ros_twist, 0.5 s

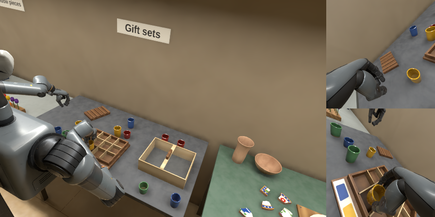R 426 34 912, -1 0 -100, 89 46 -1, 43, tips 16 15 123, 26 75 125, 6 75 124, -13 42 58. L 564 365 1000, 1 1 -100, -98 19 -1, 11, tips 17 -33 123, 25 -60 125, 6 -60 125, -13 -40 66. Base. Camera -206 -624 1737, 80 27 -53, 39 -91 12

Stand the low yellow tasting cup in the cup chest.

right_twist: {linear: {x: 0.001, y: 0.001, z: -0.055}, angular: {x: 0.00, y: 0.00, z: 0.00}}
right_gripper: {position: 0.028}
right_thumb: {thumb_x: 0.001, thumb_y: 0.007, thumb_z: 0.000}
right_index: {index_x: 0.000, index_y: -0.003, index_z: -0.001}
right_middle: {middle_x: 0.000, middle_y: -0.004, middle_z: -0.001}
right_ring: {ring_x: 0.000, ring_y: 0.002, ring_z: -0.001}
left_twist: {linear: {x: 0.000, y: 0.001, z: -0.001}, angular: {x: 0.00, y: 0.00, z: 0.00}}
left_gripper: {position: 0.011}
left_thumb: {thumb_x: 0.000, thumb_y: 0.000, thumb_z: 0.000}
left_index: {index_x: 0.000, index_y: 0.000, index_z: 0.000}
left_middle: {middle_x: 0.000, middle_y: 0.000, middle_z: 0.000}
left_ring: {ring_x: 0.000, ring_y: 0.000, ring_z: 0.000}
cmd_vel: {linear: {x: 0.000, y: 0.000}, angular: {z: 0.000}}
